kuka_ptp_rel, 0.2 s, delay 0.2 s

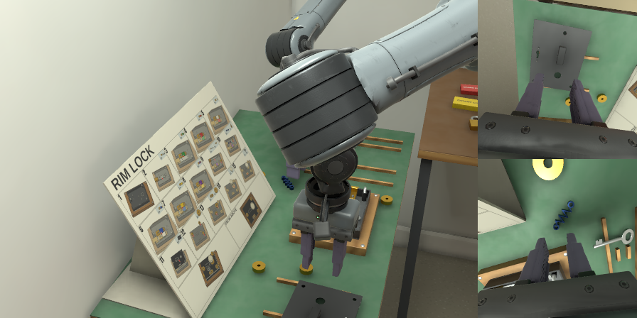R joints 68 27 -105 95 -66 -22 -15, 393 -119 59, 0 0 -100, -14 -99 0, 29. L joints 83 59 -124 133 -61 -29 63, 257 266 132, 0 0 -100, 100 -7 0, 40. Torso joints 593. Base. Camera 124 1078 826, 27 -81 -52, -95 -31 -2

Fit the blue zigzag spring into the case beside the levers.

R: PTP_REL {A1 -1.39, A2 -0.84, A3 -0.61, A4 -2.45, A5 1.85, A6 -0.32, A7 -1.74}
R: GRIP(24.7)
